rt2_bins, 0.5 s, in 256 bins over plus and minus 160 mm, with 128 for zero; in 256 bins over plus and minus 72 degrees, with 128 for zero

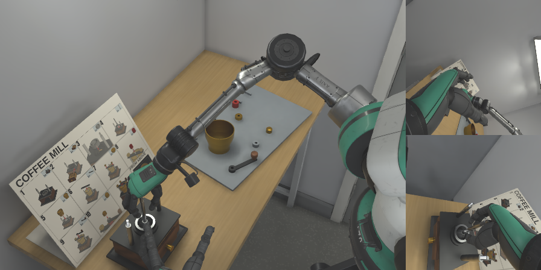R 608 -174 161, 8 1 -100, 89 45 7, 25, tips 15 27 125, 24 67 125, 6 67 125, -10 40 66, -21 39 59. L 499 56 396, -4 -98 17, -99 6 12, 96, tips 15 12 123, 21 -106 124, 4 -106 125, -13 -107 122, -28 -104 102. Base. Camera 448 534 1096, 1 -73 -69, -100 -1 0

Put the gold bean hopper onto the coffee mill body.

0 124 127 175 128 128 128 25 128 105 128 128 149 128 128 151 128 128 128 128 128 128 128 128 128 128 128 128 128 0 128 128 128 128 128 128 128 128 128 128 128 128 128 128 128 128 128 128
